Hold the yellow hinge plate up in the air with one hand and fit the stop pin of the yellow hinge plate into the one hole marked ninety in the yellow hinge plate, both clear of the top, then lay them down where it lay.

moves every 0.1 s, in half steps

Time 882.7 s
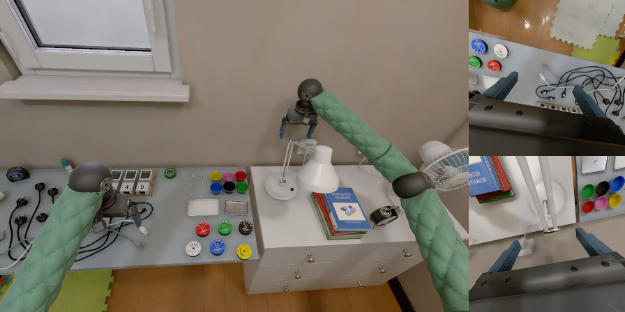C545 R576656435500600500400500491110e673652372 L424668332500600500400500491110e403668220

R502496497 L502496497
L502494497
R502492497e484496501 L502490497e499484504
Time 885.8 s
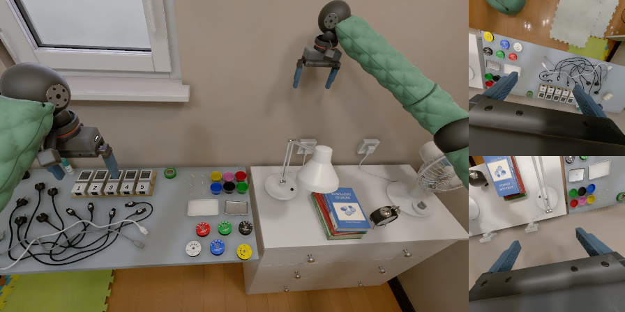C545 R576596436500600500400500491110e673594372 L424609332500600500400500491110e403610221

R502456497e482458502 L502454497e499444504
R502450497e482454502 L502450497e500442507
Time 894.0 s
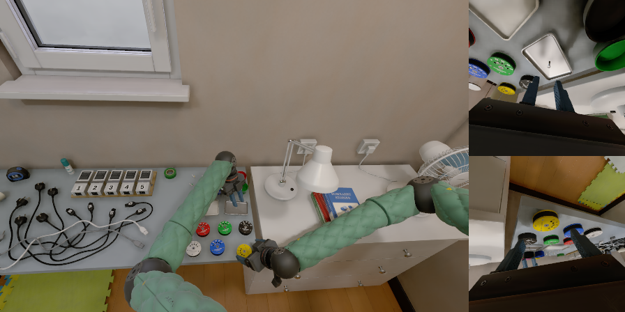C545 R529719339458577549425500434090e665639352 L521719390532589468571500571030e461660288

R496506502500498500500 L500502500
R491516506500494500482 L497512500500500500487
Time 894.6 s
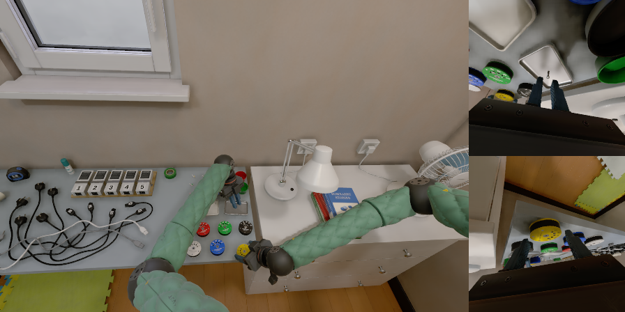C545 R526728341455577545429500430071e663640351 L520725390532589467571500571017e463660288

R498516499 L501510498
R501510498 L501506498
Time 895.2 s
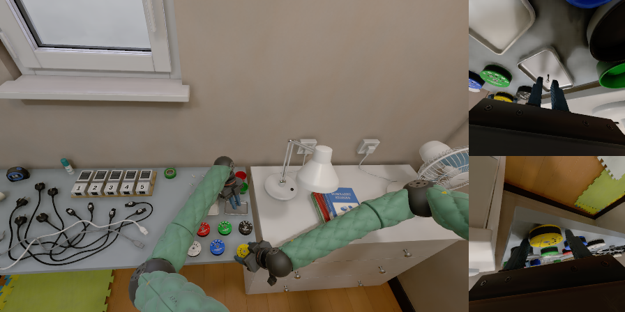C545 R525730341454577545429500430071e662641350 L519727390532589468571500571017e464661288

hold
hold
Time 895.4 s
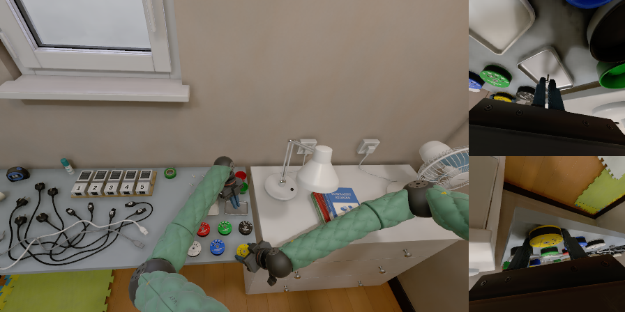C545 R525731341454576546429500430059e662642350 L519727390532589468571500571006e464661288

hold
hold
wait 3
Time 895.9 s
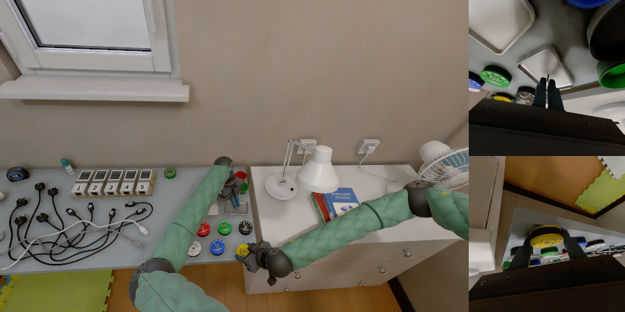C545 R525730341454576546429500430059e662642350 L519727390532589468571500571005e464661288

R501488498 L501486498
R501480498 L501472498
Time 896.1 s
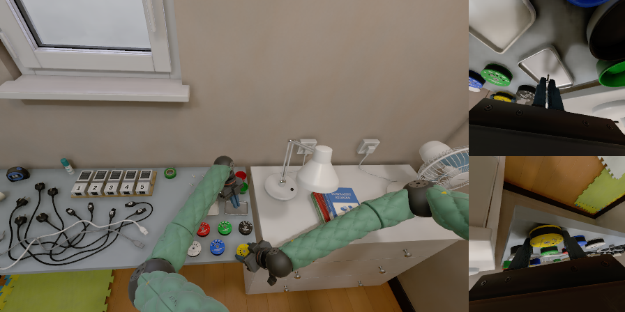C545 R525729341454576546429500430059e662642350 L519726390532589468571500571005e463661288

R503474500 L502454497
R504470498500502500500e496482512 L502436494
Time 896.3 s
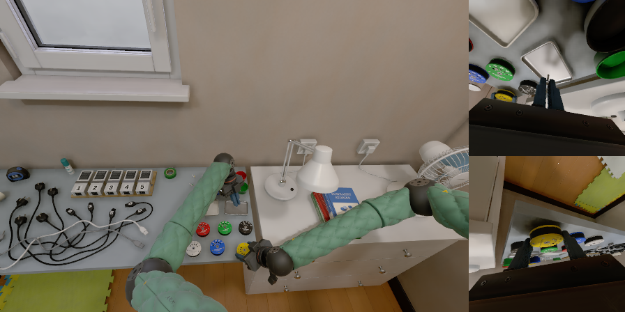C545 R526727341454576546429500430059e663641350 L519721390532589468571500571005e462660288

R504468498500506500500 L502418487
R503468500500512500500 L502410477
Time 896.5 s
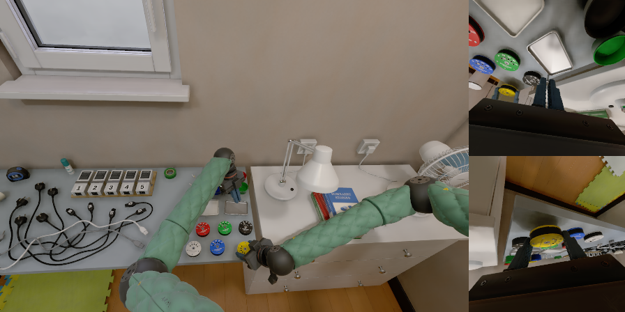C545 R526723341456576547427500432059e663639352 L519712389532589468571500571005e459658287

R503470500500514500500 L500412461
R501470498500514500500 L502416448e449460486
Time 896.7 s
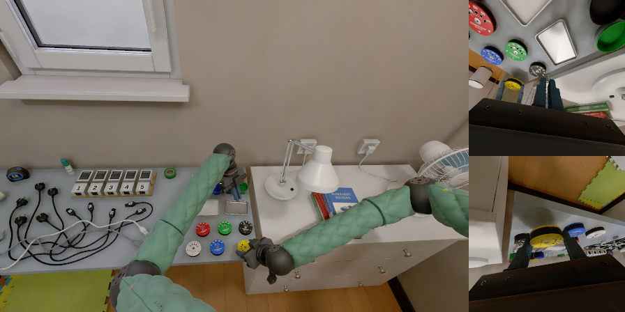C545 R526721342458576549423500436059e662639351 L519702384532589468571500571005e455656285

R503470500500514500500 L502428433e441456476
R503472500500516500500 L502438423
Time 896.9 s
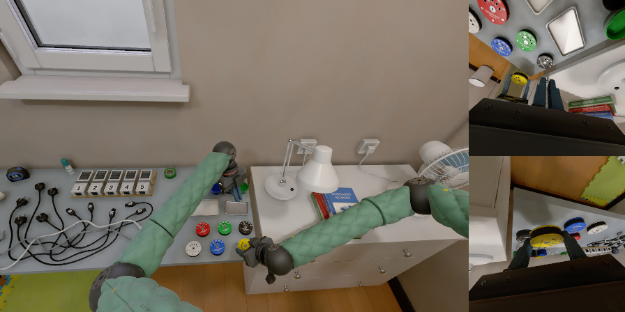C545 R526718342461577551420499440059e662640351 L519695377532589468571500571005e448651282

R504474498500516500500 L507456412
R504470498502514501500e487500501 L509466406
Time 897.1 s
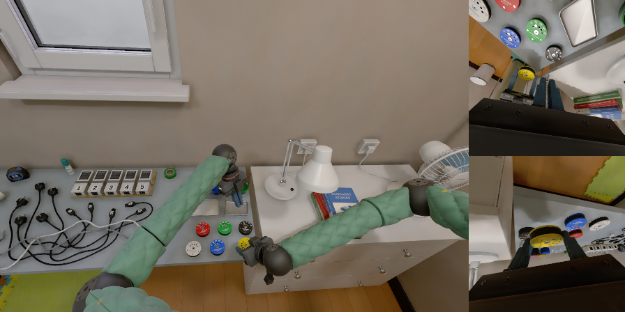C545 R526715342464577553416499445059e661641350 L520691367532589468571500571005e443649276

R503470500502514501500 L511480403
R503472500500514500500 L515492405
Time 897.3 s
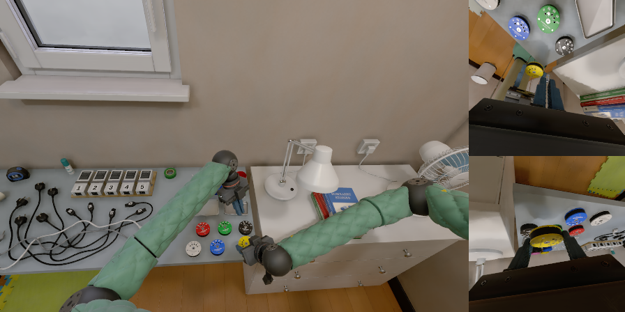C545 R526712342467576555414499449059e660640351 L521689357532589468571500571005e438648269

R503472500500514500500 L516502414
R503470500500514500500 L517510427
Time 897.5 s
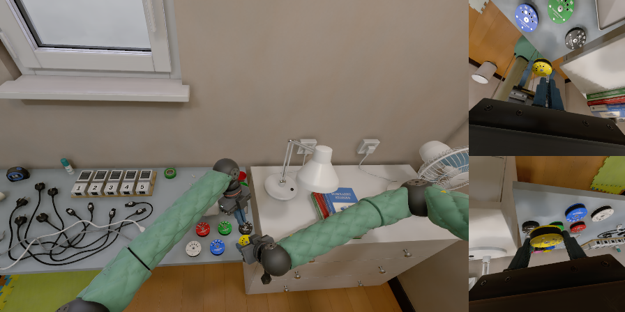C545 R526709342470576557411499454059e659641350 L522690348532589468571500571005e435647262

R504474498500514500500 L517518444500500500500
R502480497500510500500e484498499 L515520461
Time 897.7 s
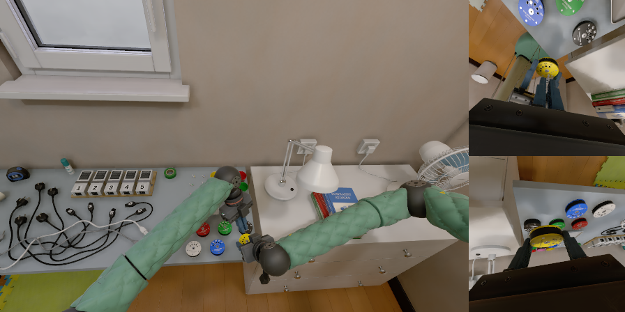C545 R526707342473577558409499458059e659642350 L523692343532589468571500571005e434647258

R501484498501508498500 L509518477
R500486500 L506514487
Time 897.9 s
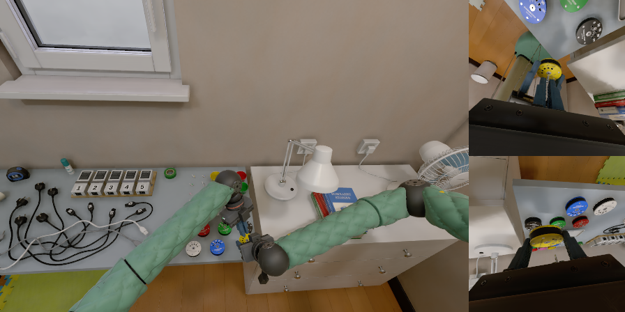C545 R526706342475577559408500461059e657641350 L524694341532589468571500571005e434647256

R501492498500502500500 L505510493
L502504497
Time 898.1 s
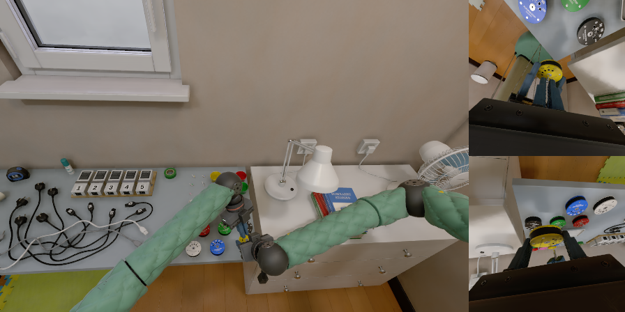C545 R526705342475577559408500461059e657641350 L524696341532589468571500571005e434647256

hold
R502498497502500501500
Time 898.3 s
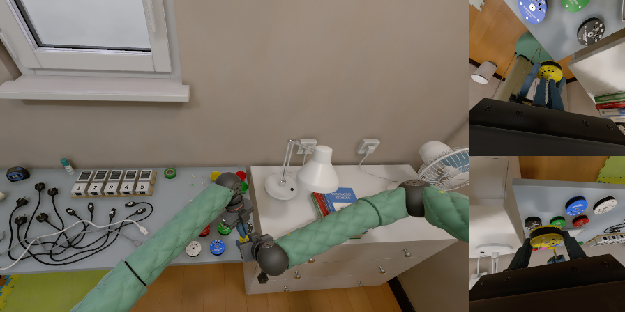C545 R526705342475577559408500461059e657641350 L524696341532589468571500571005e434647256

hold
hold
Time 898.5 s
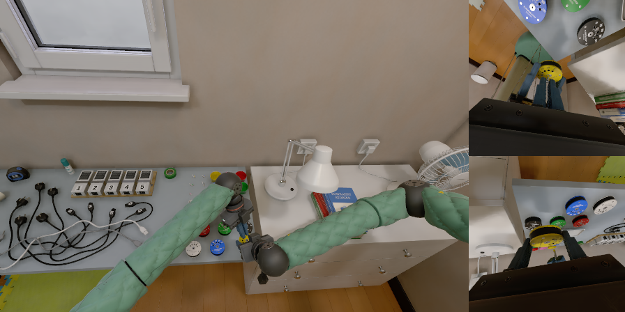C545 R526705342475576559408500461059e657642350 L524696341532589468571500571005e434647256

hold
L502504497
L502508497
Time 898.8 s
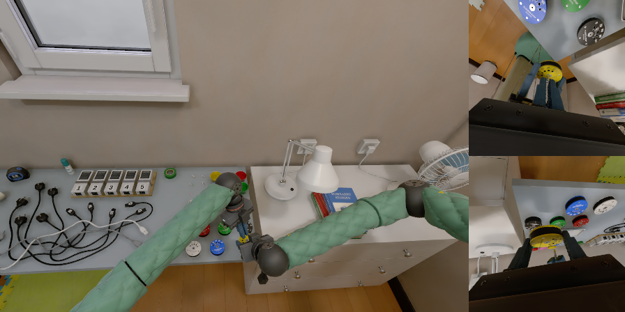C545 R526705342475576559408500461059e657642350 L524696341532589468571500571005e434647255

L502508497
L501506498
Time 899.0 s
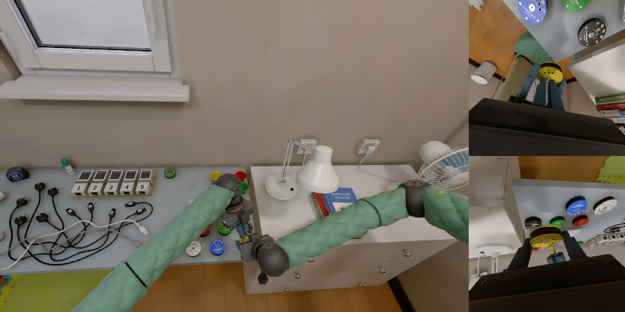C545 R526705342475576559408500461059e657642350 L524698341532589468571500571005e434648255

L501504498
L501502498
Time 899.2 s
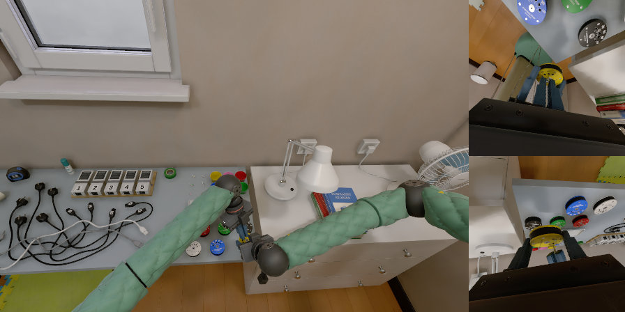C545 R526705342475576559408500461059e657642350 L524698341532589468571500571005e434648255

L503502500
L503502500
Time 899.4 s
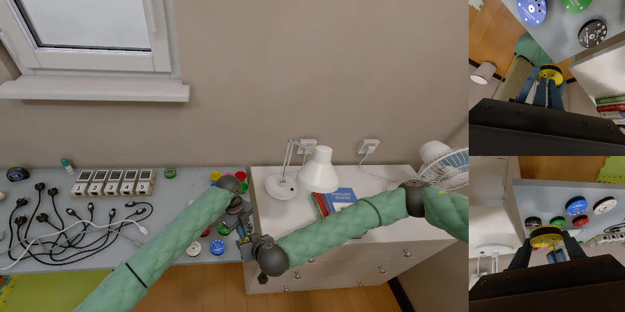C545 R526705342475576559408500461059e657642350 L524699341532589468571500571005e434648255

L502502497
L502502497
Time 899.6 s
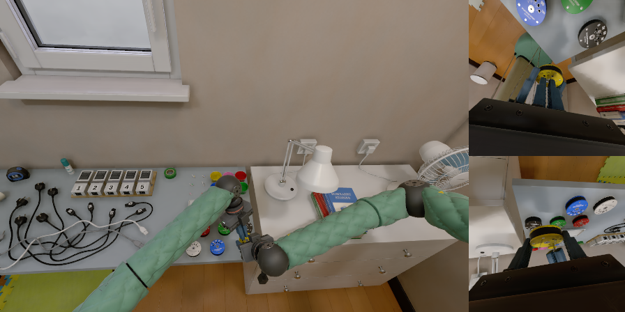C545 R526706342475576559408500461059e657642350 L524699341532589468571500571005e434648255

hold
hold
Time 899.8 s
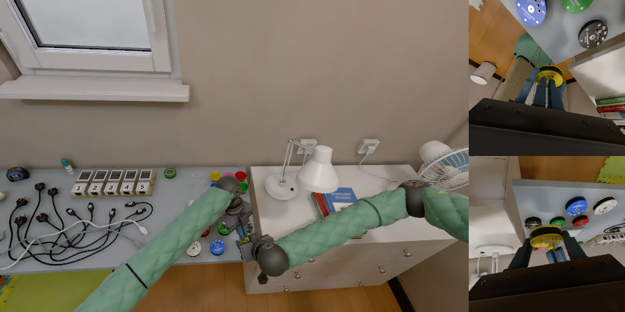C545 R526706342475576559408500461059e657642350 L524700341532589468571500571005e434648255

L503502500
L503504500
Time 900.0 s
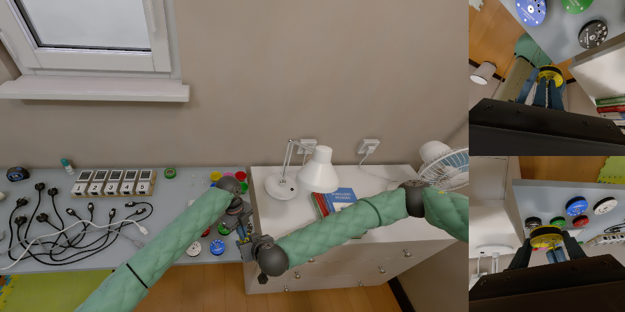C545 R526706342475577559408500461059e657642350 L524700341532589468571500571005e435648255

L501506498
L502506497
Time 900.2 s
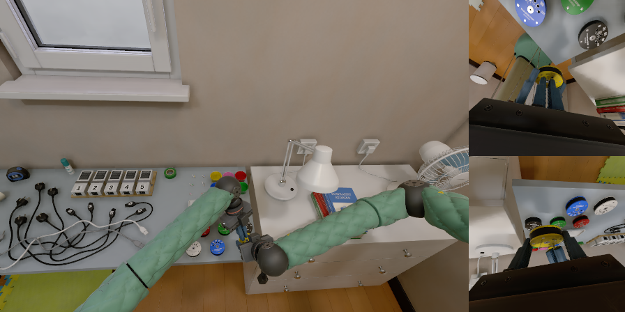C545 R526706342475577559408500461059e657642350 L524701341532589468571500571005e435649255

L502504497
L502502497500500500510
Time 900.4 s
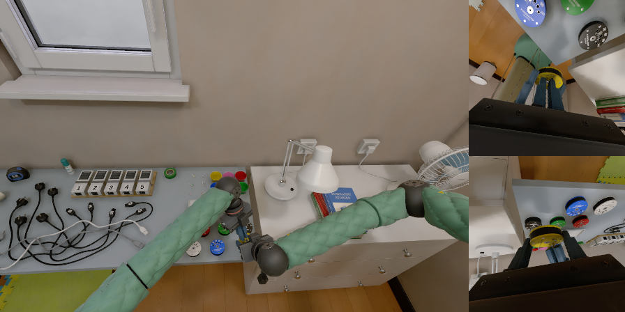C545 R526706342475577559408500461059e657642350 L524701341532589468571500571005e435649255

L502500497500500500508
hold
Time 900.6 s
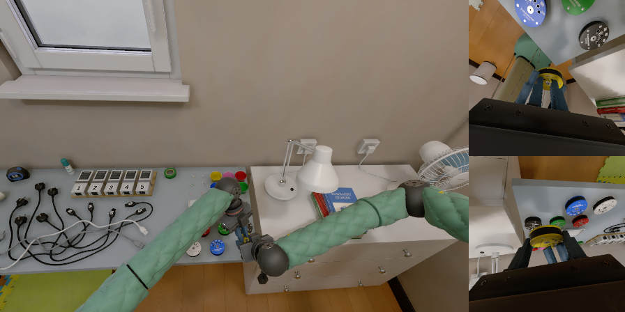C545 R526705342475576559408500461059e657642350 L524702341532589468571500571015e435649255

hold
hold
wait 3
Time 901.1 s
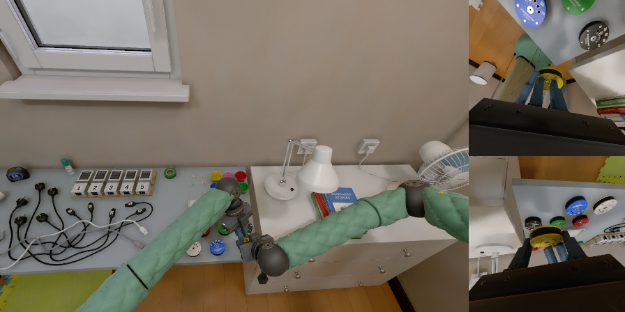C545 R526705342475576559408500461059e657642350 L524702341532589468571500571013e435649255

L504484498
L506474499
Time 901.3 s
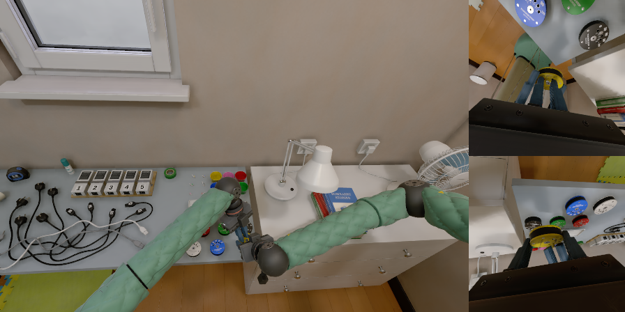C545 R526705342475576559408500461059e657642350 L524701341532589468571500571013e435649255

L504478498
L502490497
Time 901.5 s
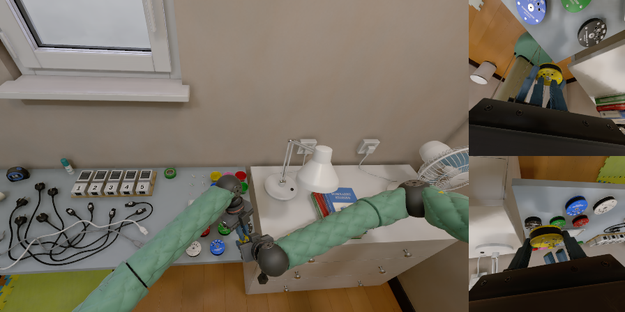C545 R526705342475576559408500461059e657642350 L524698341532589468571500571013e434648255

L501494498
L503496500500500500487
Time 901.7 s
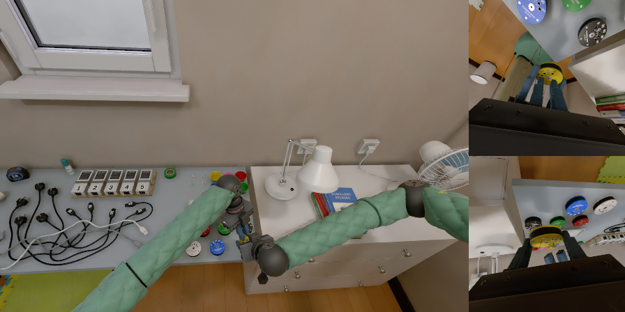C545 R526705342475576559408500461059e657642350 L524698341532589468571500571013e434648255

hold
hold
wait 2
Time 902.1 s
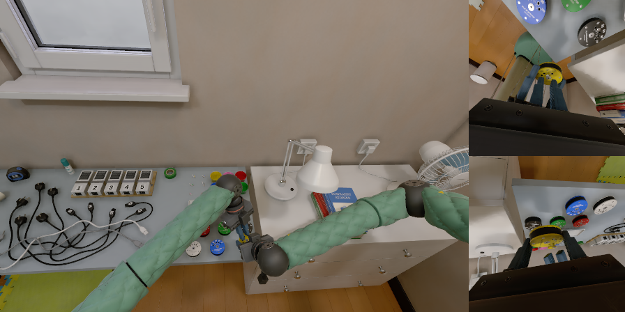C545 R526705342475576559408500461059e657642350 L525698341532589468571500571013e434648255

hold
hold
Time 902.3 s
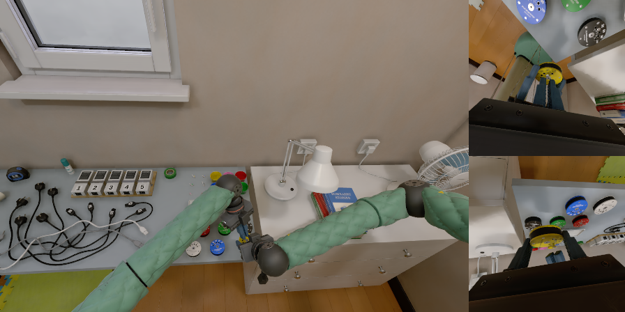C545 R526705342475576559408500461059e657642350 L525698341532589468571500571000e434648255

hold
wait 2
L501502498
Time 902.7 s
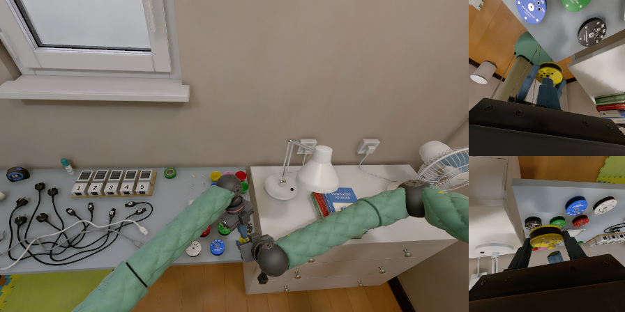C545 R526705342475576559408500461059e657642350 L525698341532589468571500571000e434648255

L501508498
L502510497
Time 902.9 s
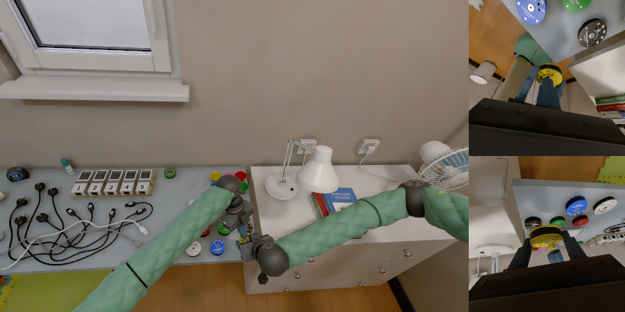C545 R526705342475576559408500461059e657642350 L524699341532589468571500571000e434648255

L502510497
L501510498
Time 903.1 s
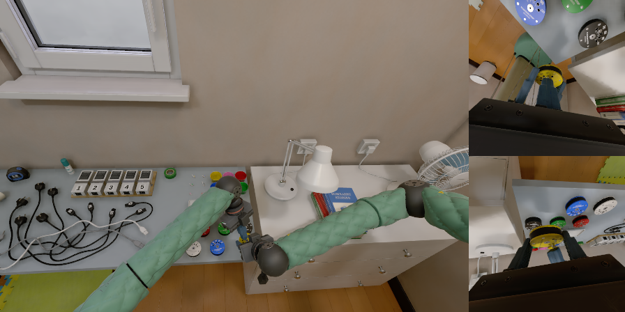C545 R526706342475577559408500461059e657642350 L524700341532589468571500571000e435648255

L501512498
L502510497
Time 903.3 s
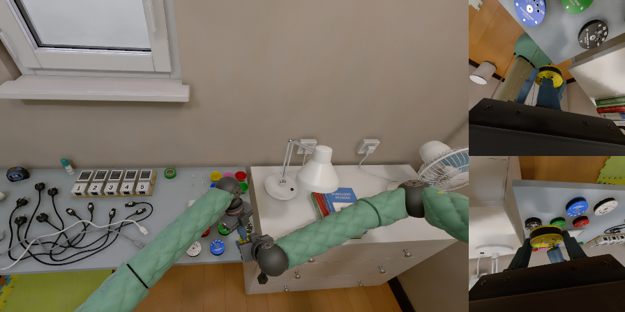C545 R526706342475577559408500461059e657642350 L524701341533589468571500571000e435649255

L502508497
hold
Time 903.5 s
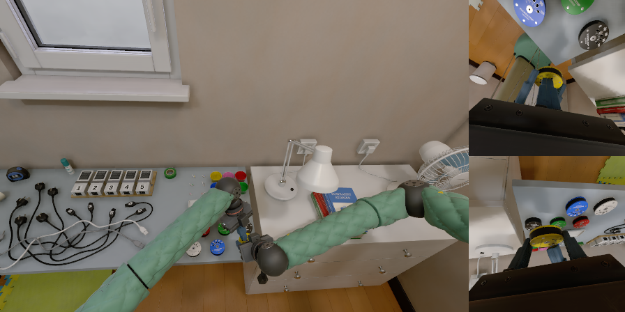C545 R526706342475577559408500461059e657642350 L524702341532589468571500571000e435649255

hold
L499490502
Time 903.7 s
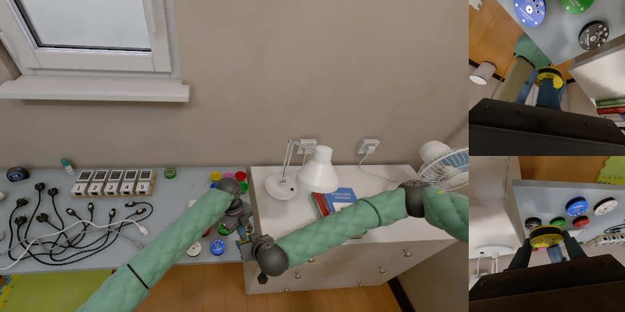C545 R526706342475577559408500461059e657642350 L524702341532589468571500571000e435649255

L493476507
R504502498500496500500 L483460517
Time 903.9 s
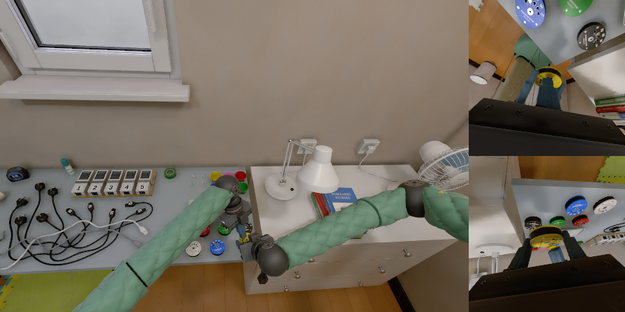C545 R526705342474576559408500461059e657642350 L523699342532589468571500571000e434648255

R504514498500490500500 L475448526
R503526500500484500500 L464446534
